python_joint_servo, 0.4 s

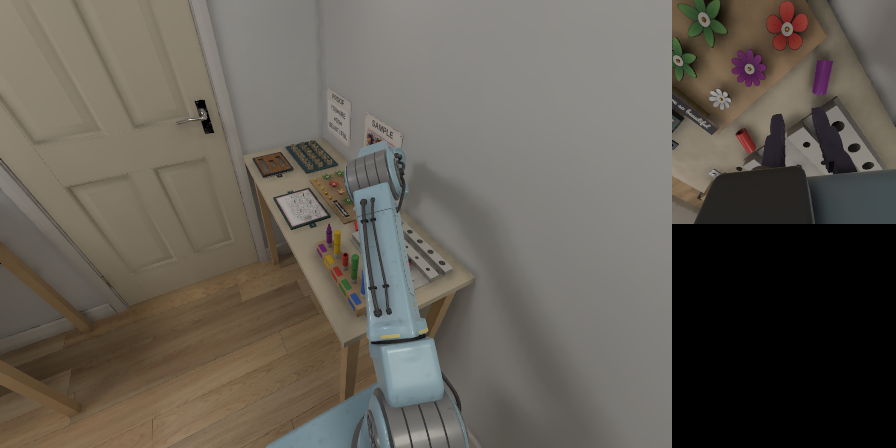R joints 18 59 -28 65 17 58 -37, 658 -359 50, 20 -10 -98, -48 -88 0, 28. Torso joints 491. Camera 15 147 663, 67 -34 -66, -45 -89 0
arm.servo_j([0.314, 1.029, -0.491, 1.142, 0.300, 1.015, -0.651])
arm.gripper.move(0.028)
torso.move(0.491)

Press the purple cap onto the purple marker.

arm.servo_j([0.300, 1.052, -0.518, 1.239, 0.535, 0.614, -0.448])
